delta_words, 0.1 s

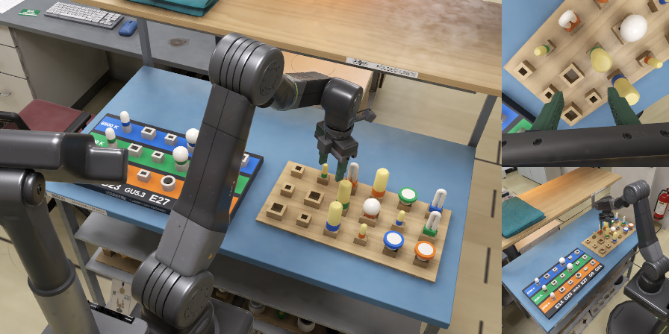R 213 975 967, -1 100 0, 51 1 -86, 59. Base. Camera 1997, 1 71 70, 100 -1 0

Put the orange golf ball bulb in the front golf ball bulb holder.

R right 59 down 10 near 21 ccw 14 B500500500
